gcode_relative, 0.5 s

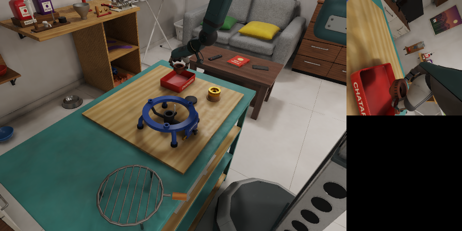R 669 59 108, 27 -29 -92, 85 51 9, 33, tips 15 14 125, 16 78 125, 6 45 62. Camera 9 757 605, 54 -54 -65, -70 -71 2

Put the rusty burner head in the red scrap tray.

G91 G1 X-0.2 Y1.3 Z-5.0 A0.0 B0.1 C0.5 S17.9
